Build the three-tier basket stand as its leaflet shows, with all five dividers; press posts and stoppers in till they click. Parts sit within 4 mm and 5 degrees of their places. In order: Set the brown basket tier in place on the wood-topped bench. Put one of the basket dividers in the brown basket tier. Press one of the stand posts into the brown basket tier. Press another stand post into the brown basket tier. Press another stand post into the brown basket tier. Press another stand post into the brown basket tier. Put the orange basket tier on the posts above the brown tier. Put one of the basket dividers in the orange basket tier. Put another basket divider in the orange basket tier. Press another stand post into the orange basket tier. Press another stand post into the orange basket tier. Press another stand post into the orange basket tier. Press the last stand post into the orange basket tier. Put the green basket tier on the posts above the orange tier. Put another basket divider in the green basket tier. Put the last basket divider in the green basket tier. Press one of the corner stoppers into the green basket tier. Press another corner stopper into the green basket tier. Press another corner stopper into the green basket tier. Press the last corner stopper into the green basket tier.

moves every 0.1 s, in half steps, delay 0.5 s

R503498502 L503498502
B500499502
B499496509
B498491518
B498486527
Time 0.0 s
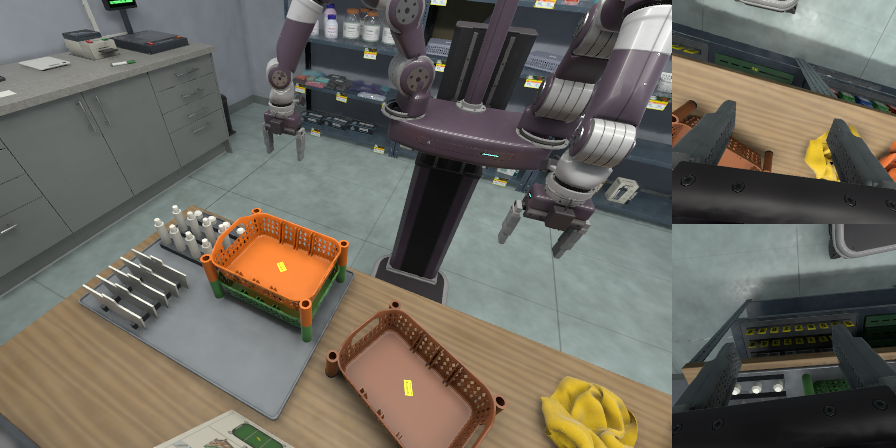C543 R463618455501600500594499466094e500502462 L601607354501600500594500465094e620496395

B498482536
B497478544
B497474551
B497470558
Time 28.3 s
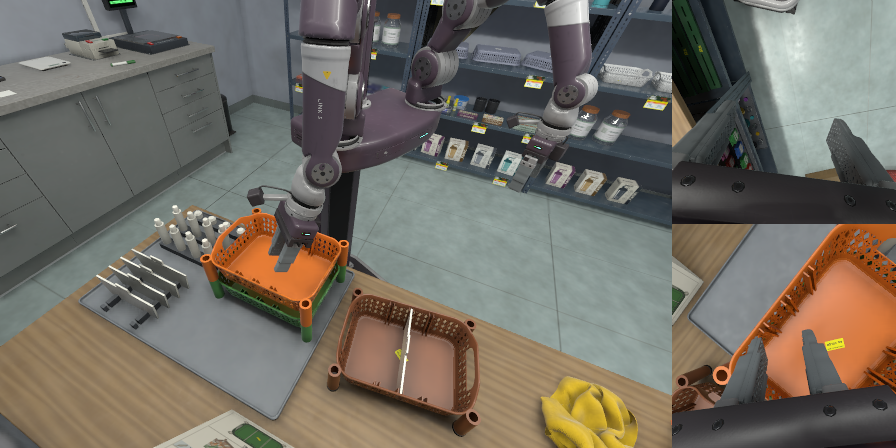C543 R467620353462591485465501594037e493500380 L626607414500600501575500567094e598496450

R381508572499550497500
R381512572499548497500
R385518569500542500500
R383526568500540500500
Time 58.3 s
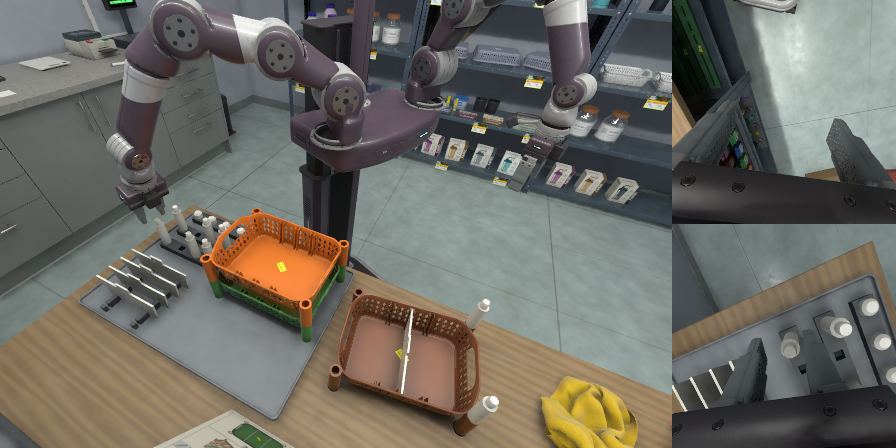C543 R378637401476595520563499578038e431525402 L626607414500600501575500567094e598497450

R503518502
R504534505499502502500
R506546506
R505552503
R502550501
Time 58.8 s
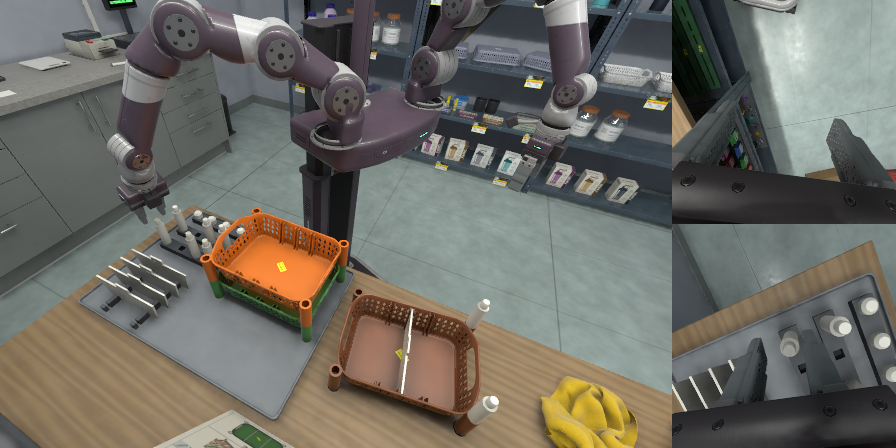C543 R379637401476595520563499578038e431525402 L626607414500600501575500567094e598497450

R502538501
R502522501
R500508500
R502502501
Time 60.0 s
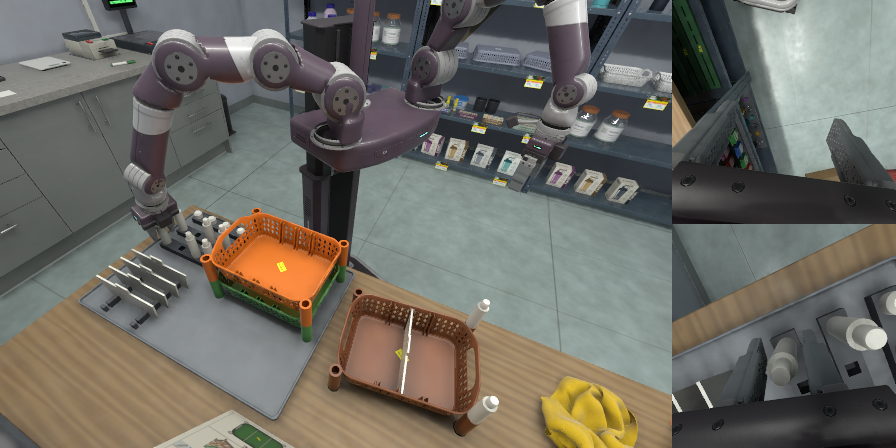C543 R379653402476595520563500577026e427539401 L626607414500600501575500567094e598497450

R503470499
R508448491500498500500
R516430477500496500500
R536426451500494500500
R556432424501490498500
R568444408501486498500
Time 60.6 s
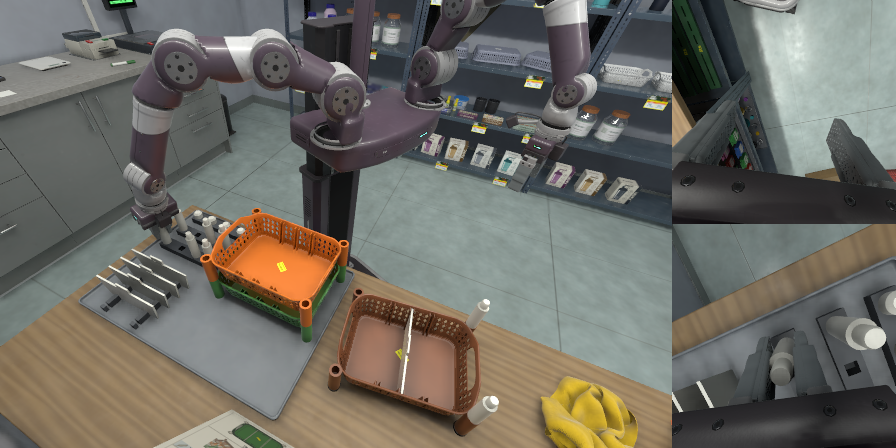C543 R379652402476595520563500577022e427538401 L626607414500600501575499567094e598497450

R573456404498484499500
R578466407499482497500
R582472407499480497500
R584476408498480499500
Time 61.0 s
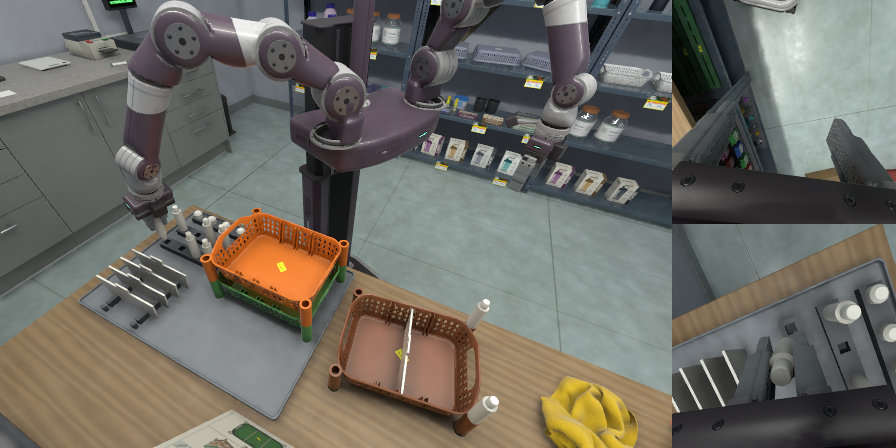C543 R383639396475595519561500579022e433526398 L626607415500600501575499567094e598497450

R590478409498480499500
R594482411499478497500
R595484417499476497500
R598486421499476497500
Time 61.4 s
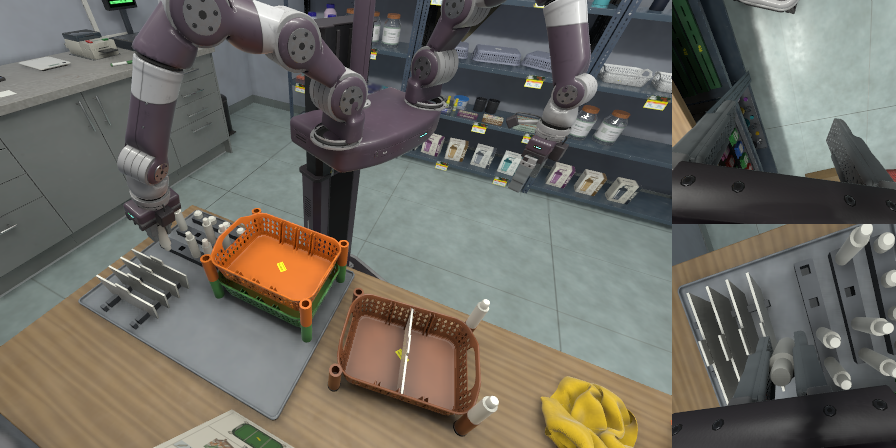C543 R398629376473595516551500586022e445516387 L626607414500600501575499567094e598497450

R601486423499476497500
R605488425498476499500
R605490427498476499500
R607490433499476497500
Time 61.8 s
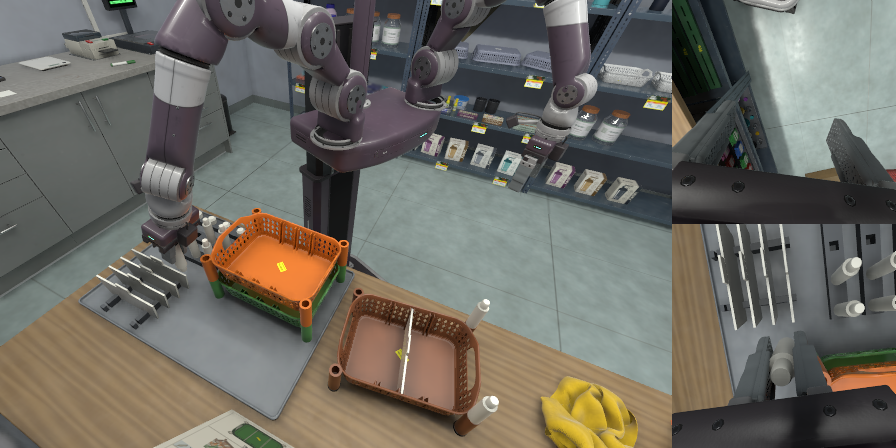C543 R416625356471595512538500593022e458511376 L626607414500600501575499567094e598497450

R609492437499476497500
R613496441499478497500
R615498447498478499500
R618500449498480499500
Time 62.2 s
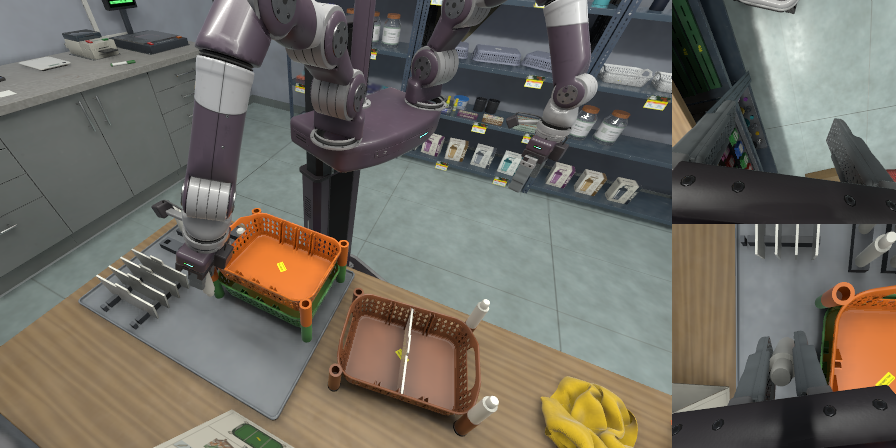C543 R437622338469595507520500598022e473509369 L626607414500600501575499567094e598497450

R619502452499480497500
R620510454501482498500
R616520461499484497500
R598532472498488499500
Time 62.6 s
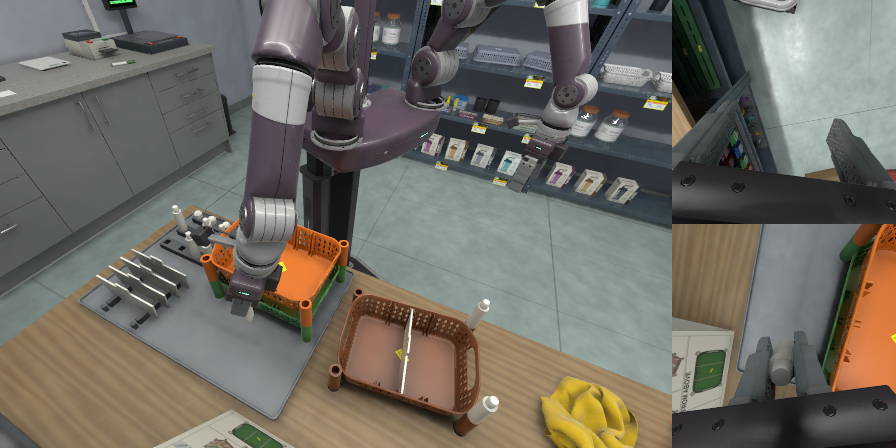C543 R461621324469595501503500600022e487509363 L626607414500600501575499567094e598497450

R574540481498490499500
R543536490
R518528497
R504514500
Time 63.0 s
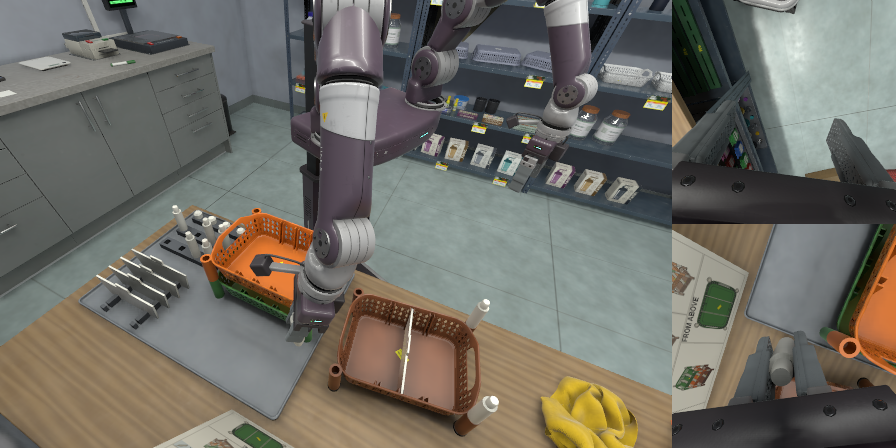C543 R486622312468595497489499599022e503513358 L626607414500600501575499567094e598496450

hold
hold
R501498503
hold
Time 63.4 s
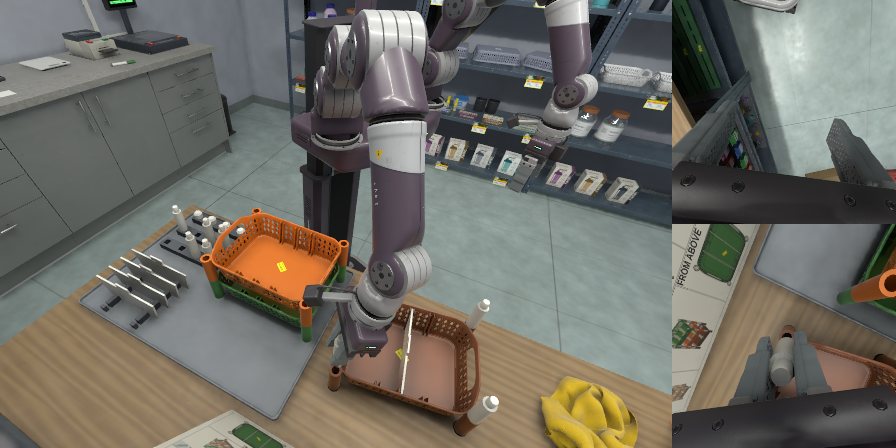C543 R502630307469595495482499598022e512521354 L626607414500600501575500567094e598496450

R496502502
R492504502
R491504504
R491504504
R494506503
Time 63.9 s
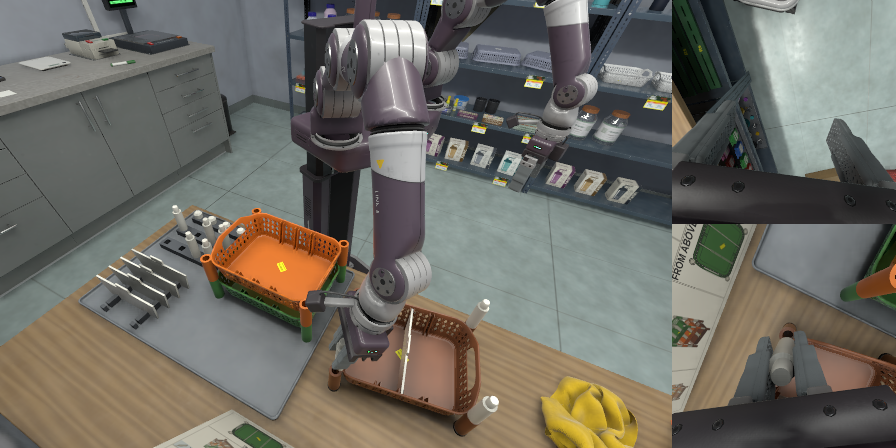C543 R502632307469595494482500598022e512523354 L626607414500600501575500567094e598496450

R499508502
R501510503
R501510503
R501508503
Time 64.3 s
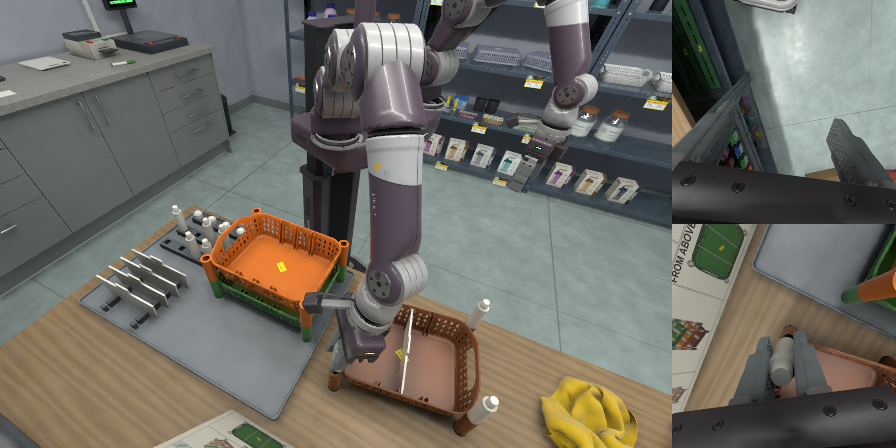C543 R501633307469595494482500598022e512524353 L626607414500600501575500567094e598496450

R501508503
R501508503
R501508503
R501508503
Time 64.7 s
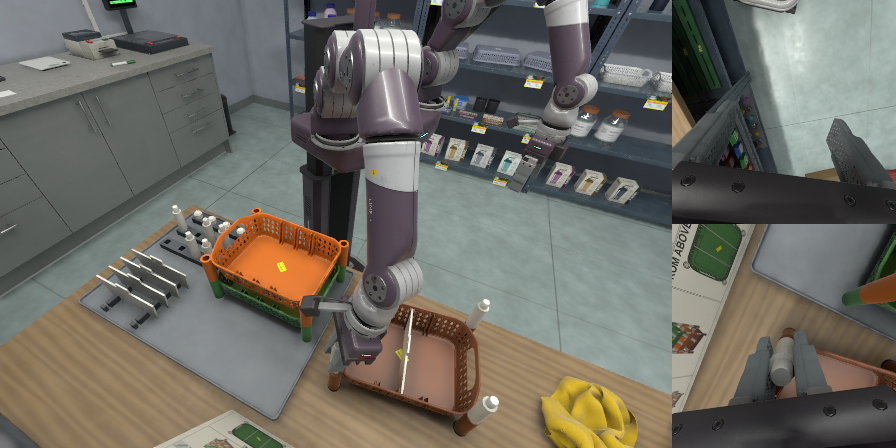C543 R500635307469595495482500598022e511525353 L626607414500600501575500567094e598496450

R501510503
R499510502
R500512504
R500518504
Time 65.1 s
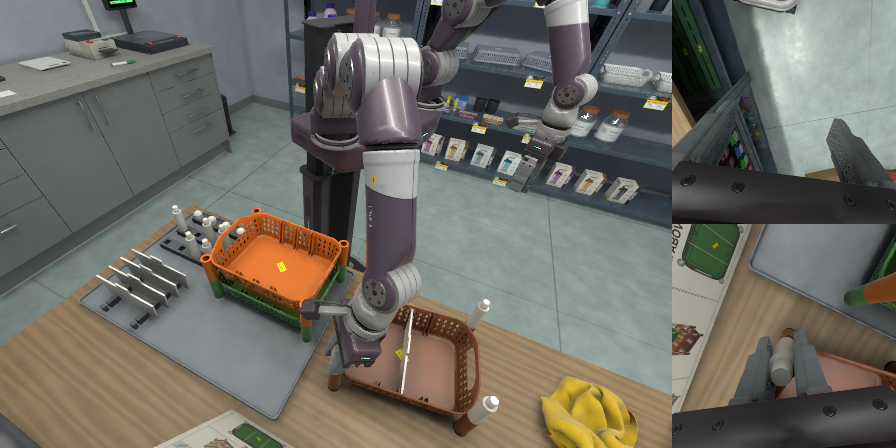C543 R500638307469595494482500598022e512528352 L626607414500600501575500567094e598496450

R499522502501500498500
R500500500500500500500
R499500502
hold
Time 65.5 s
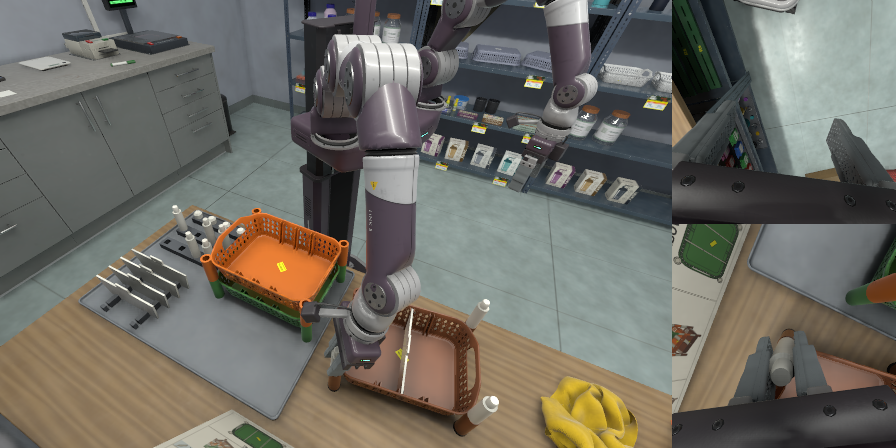C543 R500639307469595494482500598022e512529351 L626607414500600501575500567094e598496450

hold
hold
hold
R499498502
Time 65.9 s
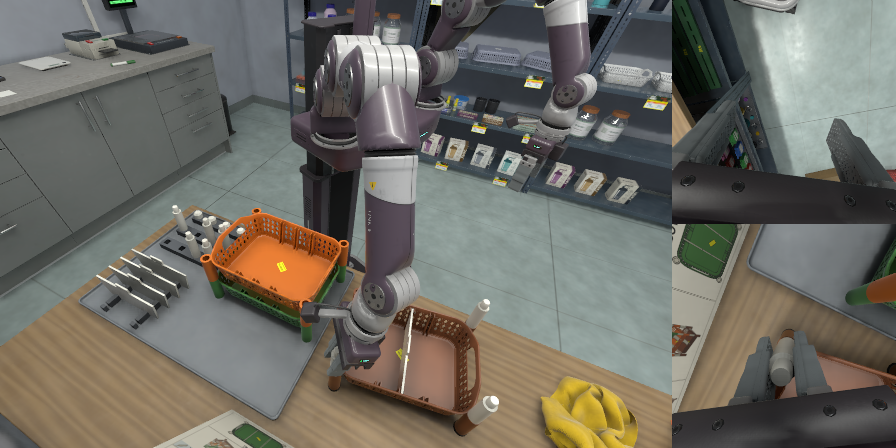C543 R500639307469595495482500598022e512529351 L626607415500600501575500567094e598497450

hold
hold
hold
hold
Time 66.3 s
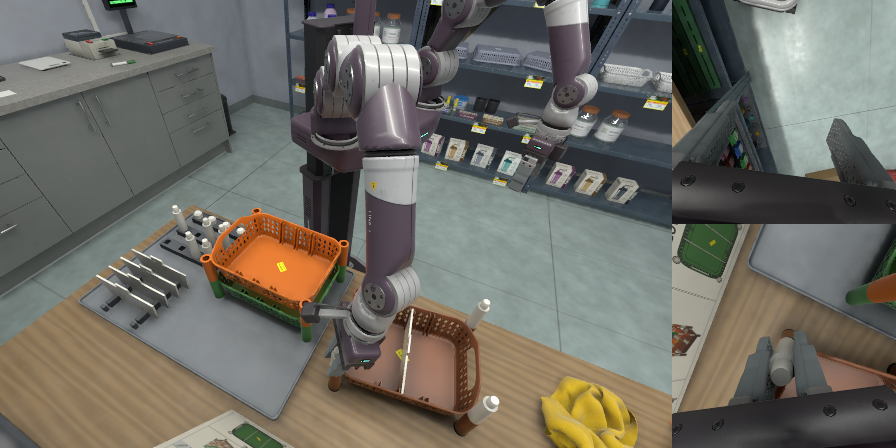C543 R500639307469595495482500598022e512529351 L626607414500600501575500567094e598496450

R499498502500500500516
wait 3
R501490503
R501480503
R500460504
R500434504
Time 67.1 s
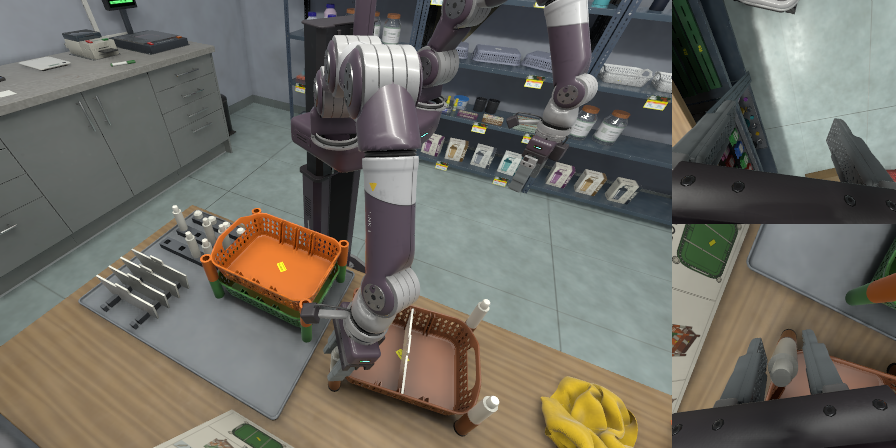C543 R500639307469595495482499598038e512529351 L626607414500600501575500567094e598496450

R485418517500502500500
R460418541500508500500
R433436563500514500500
R417462579502518501500
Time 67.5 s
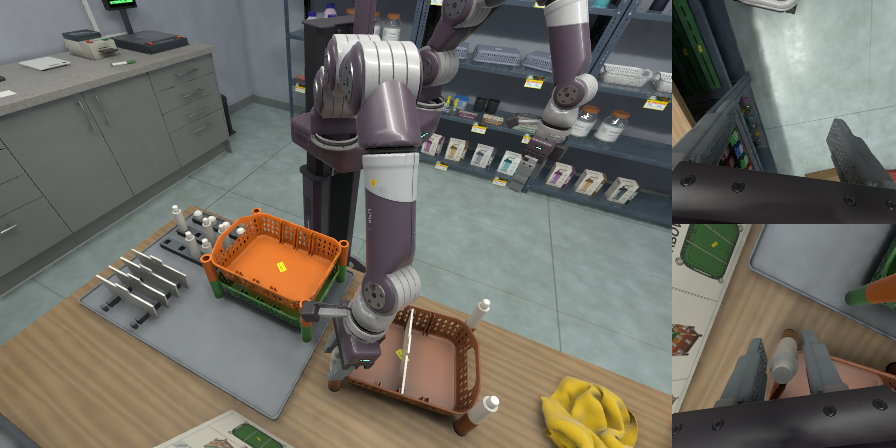C543 R500637307469595495482500598038e511525353 L626607414500600501575500567094e598496450

R407482587502522504500
R403492589502524504500
R403496594501526503500
R403498594501526503500
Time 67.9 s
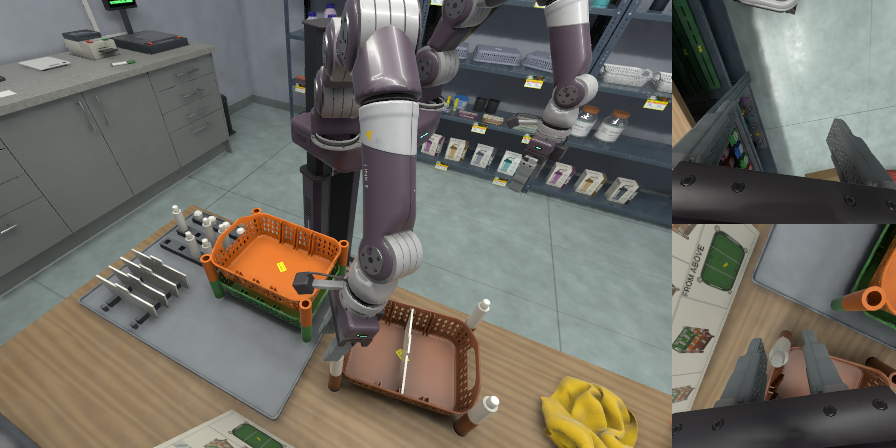C543 R496622311469595495484500599038e508514358 L626607414500600501575500567094e598496450

R403500594501528505500
R403500594501530505500
R403502594502530504500
R404504592502530504500
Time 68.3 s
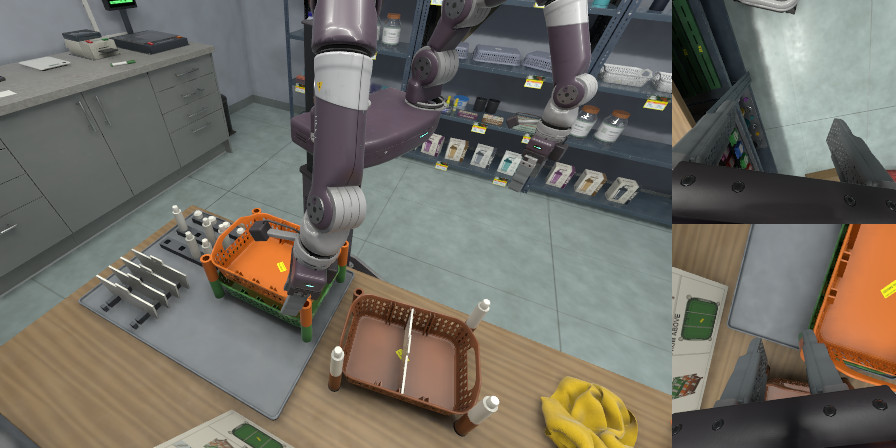C543 R477617328468595500499500600038e498504367 L626607414500600501575500567094e598496450

R405506595502530504500
R405506595501530505500
R405506595503530506500
R406508593504528505500
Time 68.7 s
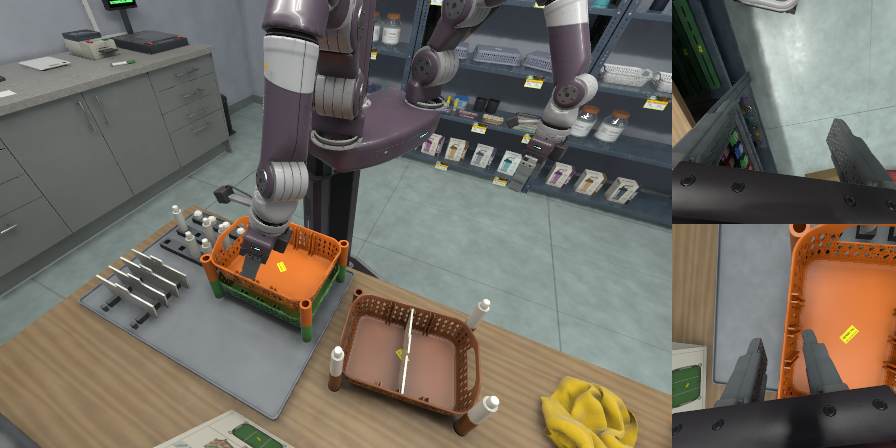C543 R457617348467594506519500598038e485501374 L626607414500600501575500567094e598497450

R406510593502528504500
R406510593502528504500
R406512593502528504500
R406514593504526505500
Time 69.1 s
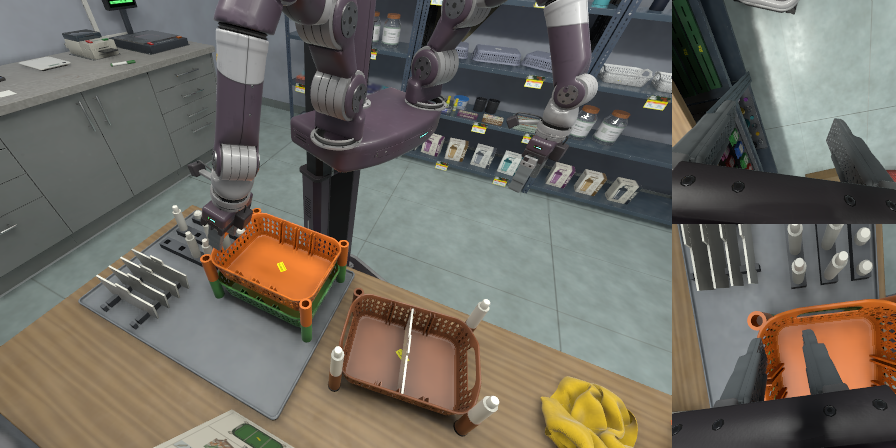C543 R436619368468594514541500591038e471501383 L626607414500600501575500567094e598497450

R409518592504524505500
R407522591501522505500
R416528583502518504500
R433536567502514504500
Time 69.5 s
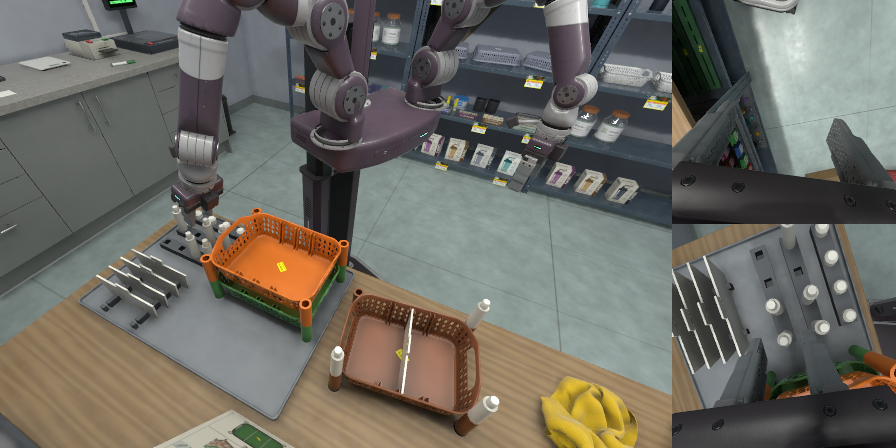C543 R414622390471593523561499579038e453506394 L626607414500600501575500567094e598497450

R455536545502510504500
R477530524
R493520508
hold
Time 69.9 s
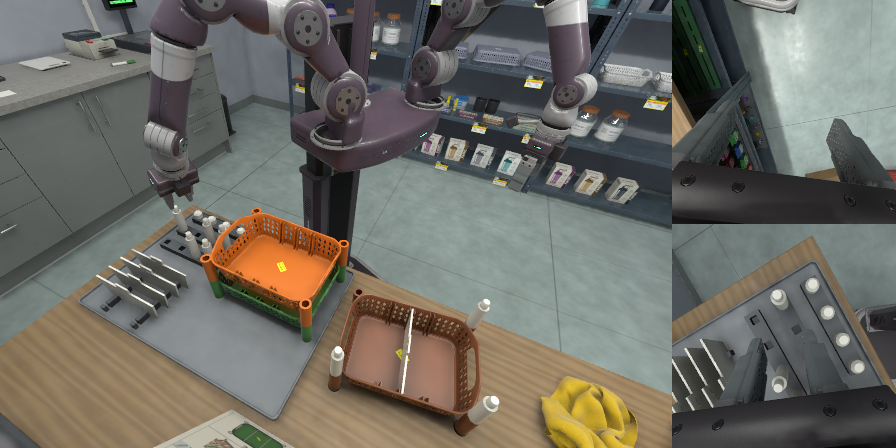C543 R396626406474592528572499569038e443512402 L626607414500600501575500567094e598497450

hold
R501498503
hold
R502504501
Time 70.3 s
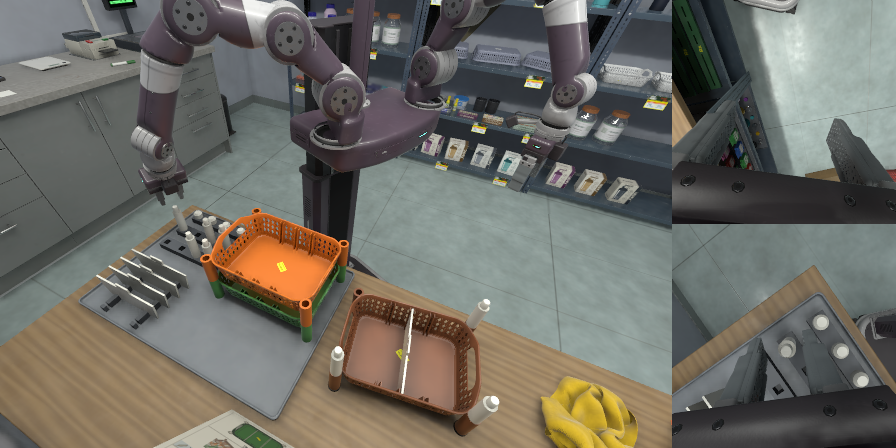C543 R386634417475592532577499563038e435521407 L625607414500600501575500567094e598497450

R502512501
R500524500
R500538500
R502550501
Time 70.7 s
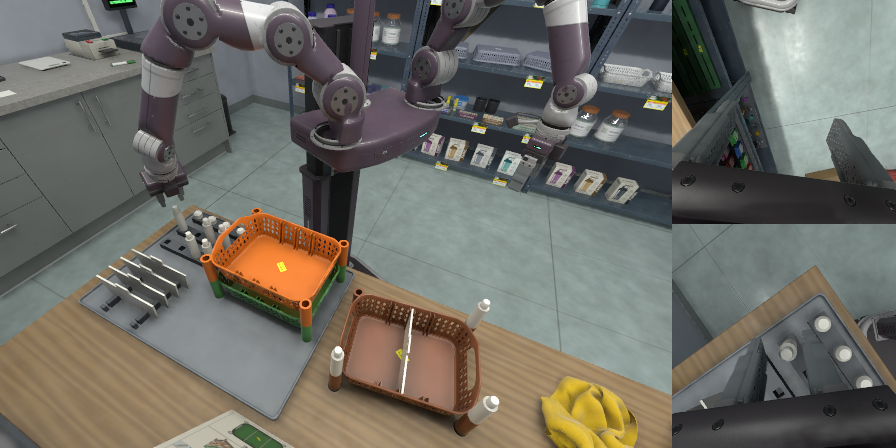C543 R386635417474591532577500564038e434522407 L626607414500600501575500567094e598497450

R502554501
R502544501
R502528501
R502516501
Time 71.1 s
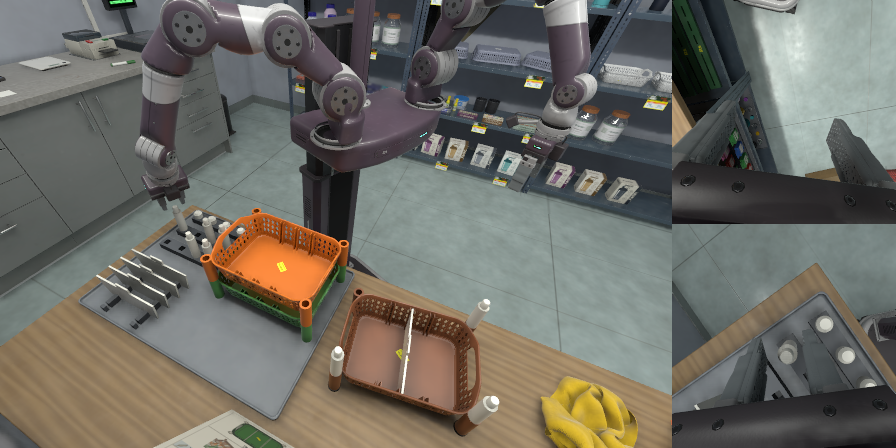C543 R386641417475591532577499563038e433527406 L626607414500600501575500567094e598497450

hold
hold
hold
R502498501500500500462
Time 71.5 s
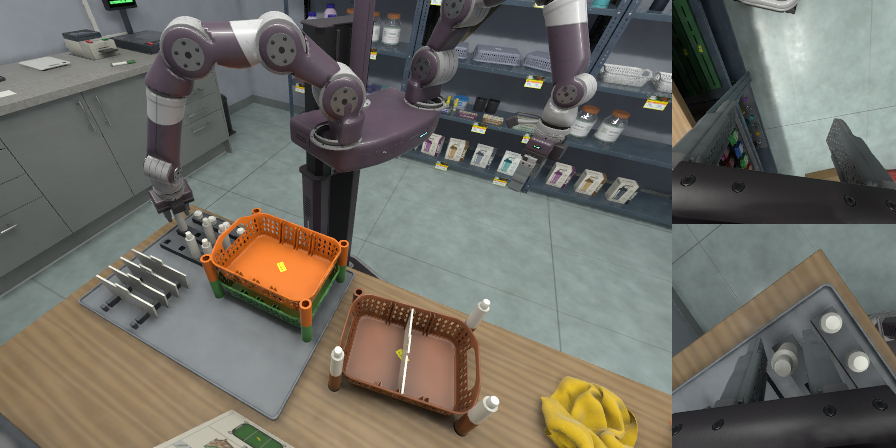C543 R386650417475591532577499563038e431534406 L625607414500600501575500567094e598497450

hold
hold
hold
hold
hold
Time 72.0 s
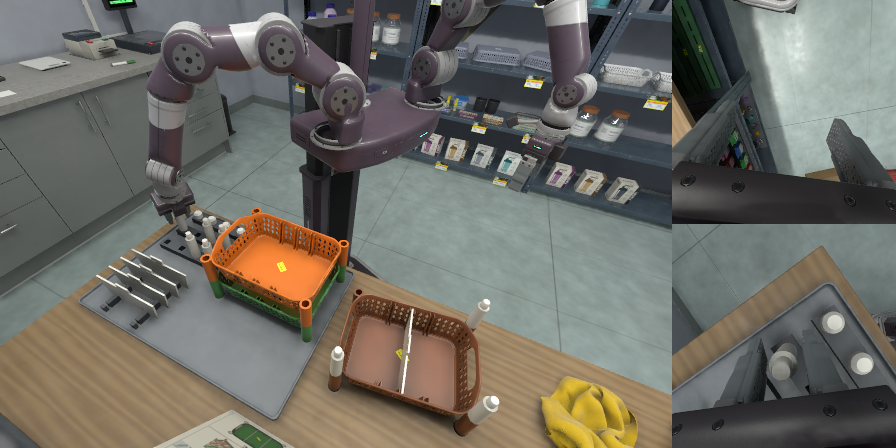C543 R386652417474591532577500564038e430536406 L626607414500600501575500567094e598497450

R502486501
R503468499
R505442499
R512418495
R532400482500498500500
R551394468500494500500
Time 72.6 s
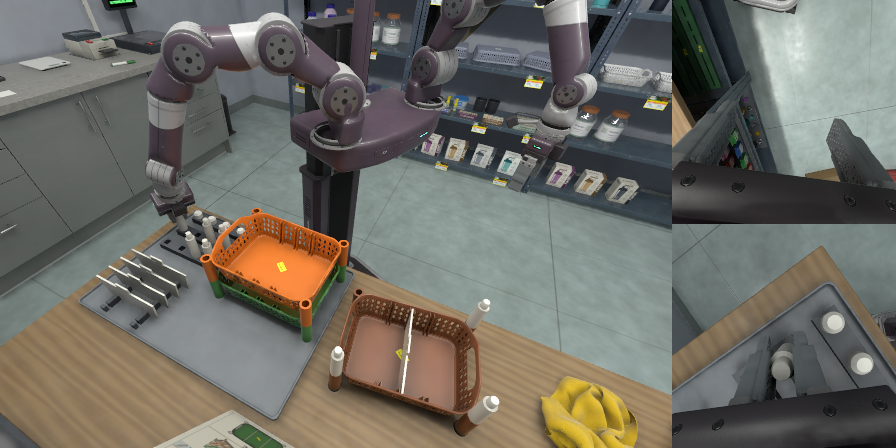C543 R386652417474591532577499564022e430536406 L626607414500600501575500567094e598497450

R572404456499492497500
R589418448499490497500
R599434442501488498500
R604446438501486498500
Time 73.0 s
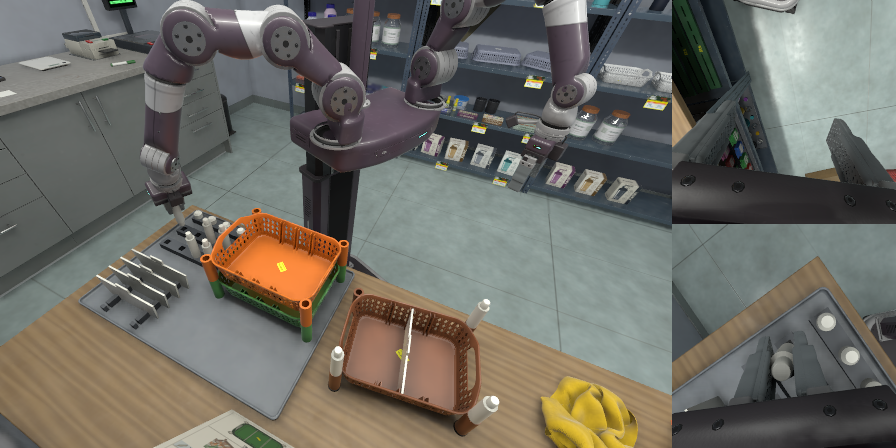C543 R386640416474591532577500564022e434526406 L625607414500600501575499567094e598497450

R608456438499484497500
R613462439499484497500
R614470440499482497500
R619474440500480496500
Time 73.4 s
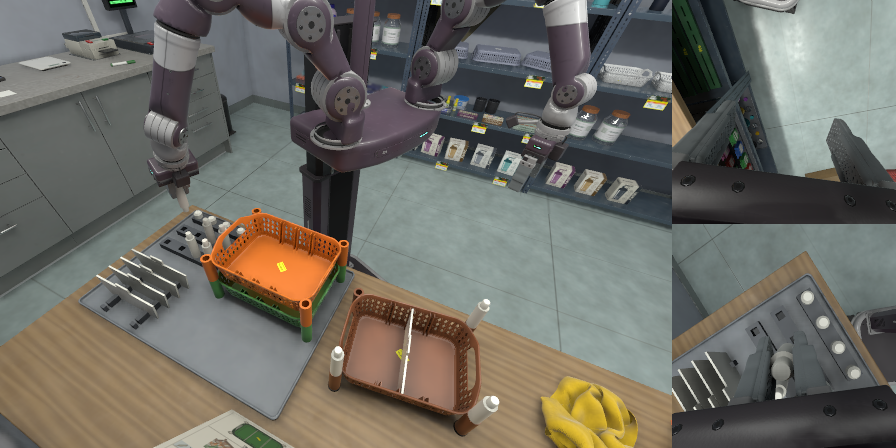C543 R401619407471591529573501568022e449506402 L626607414500600501575499567094e598497450

R618478442499482495500
R617482443498482496500
R621486444499480497500
R622490446500480496500
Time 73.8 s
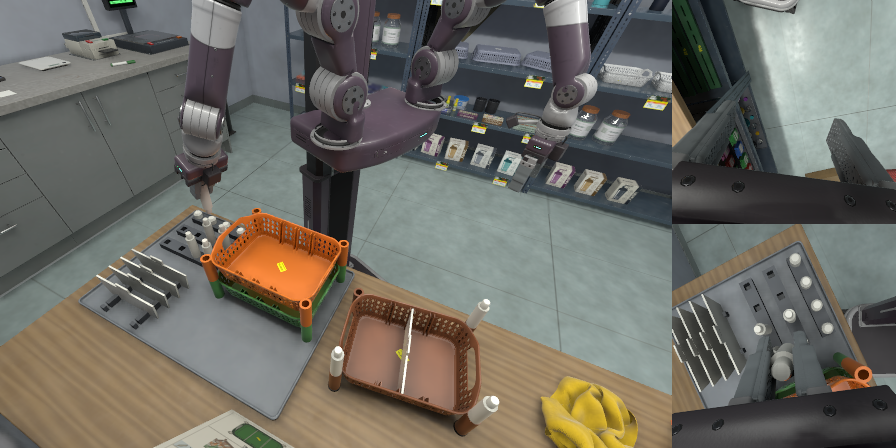C543 R423609393467591527564501576022e468495398 L626607414500600501575499567094e598497450

R622494446499480495500
R624500447499480495500
R624506450500482496500
R623512452499484497500
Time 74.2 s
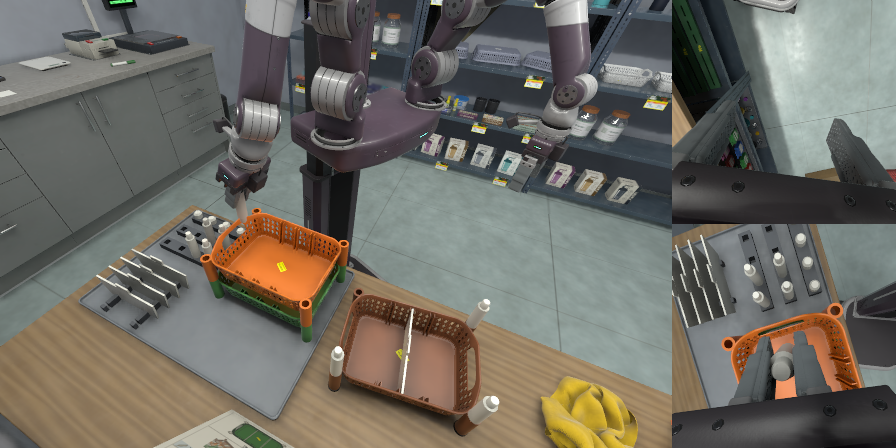C543 R451603378463591521551501586022e488489394 L626607414500600501575499567094e598497450

R624524455499484497500
R619538459500484496500
R607560463500488496500
R593578469498490496500
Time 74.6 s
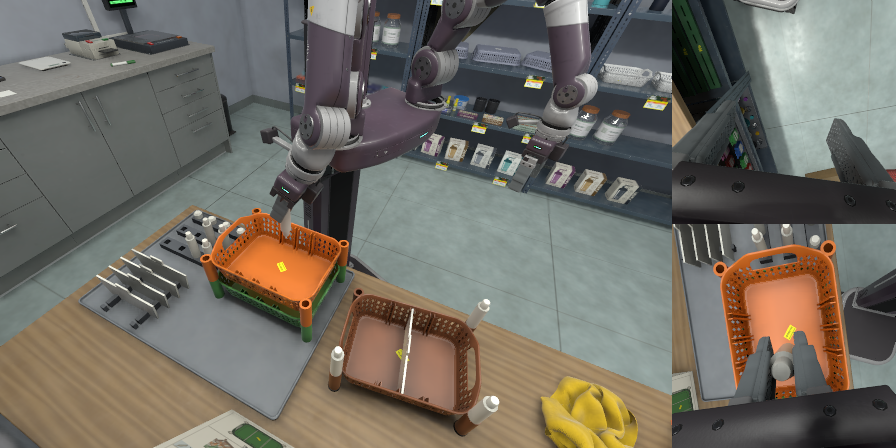C543 R474602367461591516539501592022e499489392 L626607414500600501575499567094e598497450

R565584480498492496500
R538582490
R515562497
R504538500
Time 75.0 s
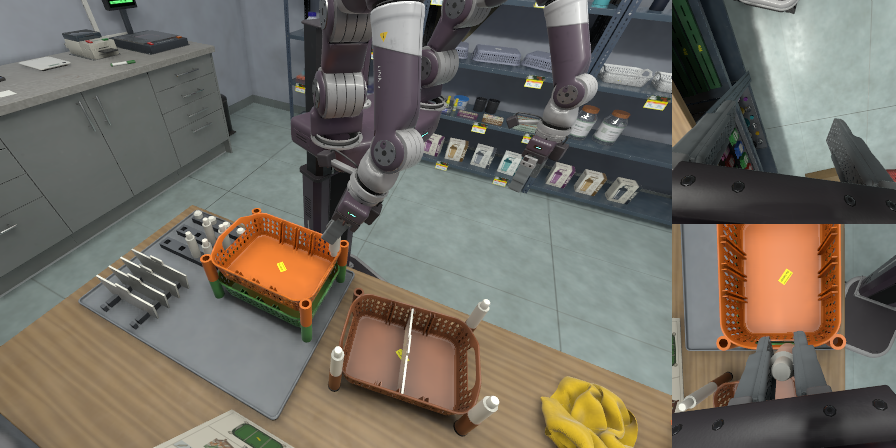C543 R500607357459591512528500596022e513494383 L626607414500600501575499567094e598497450

R501518503
hold
hold
R499498502
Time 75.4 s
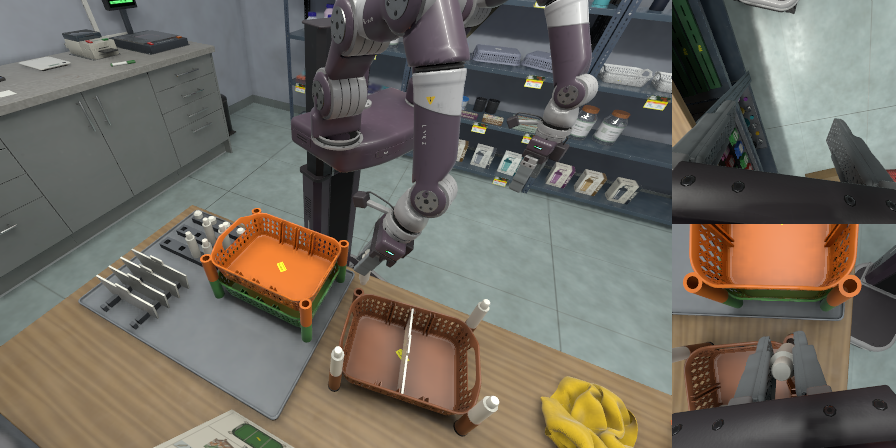C543 R515624352459591510523500597022e526509372 L626607414500600501575500567094e598496450

R496502502
R492504505
R490504506e502502489 Le500500500
R490504506
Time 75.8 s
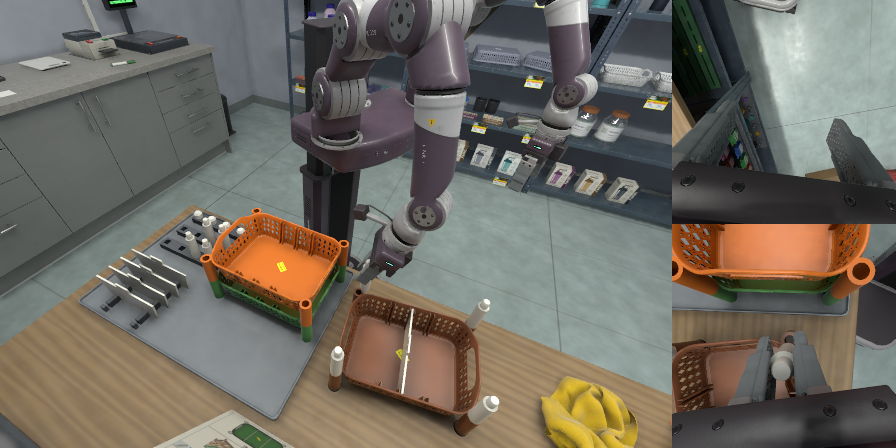C543 R516630352460591509523501597022e527513370 L626607414500600501575500567094e598496450

R491506507502500501500
R494508506
R498508503
R499508502
R499508502
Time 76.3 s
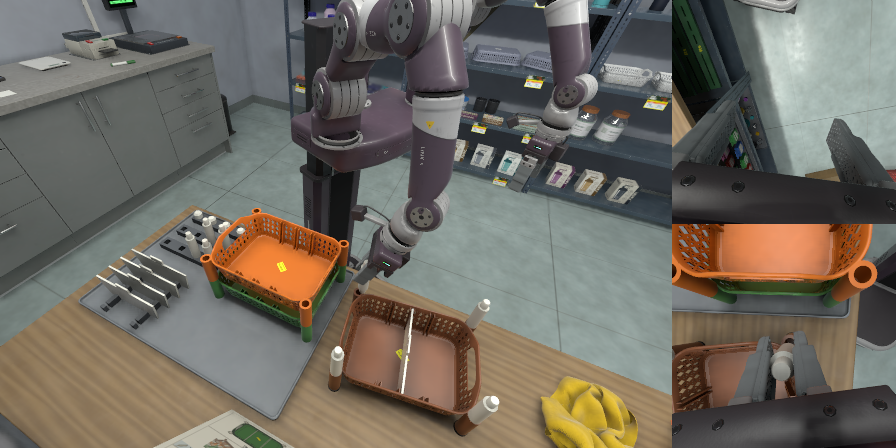C543 R514631352460591509523501597022e527513369 L626607414500600501575500567094e598496450

R499510502
R499510502
R499510502
R499510502
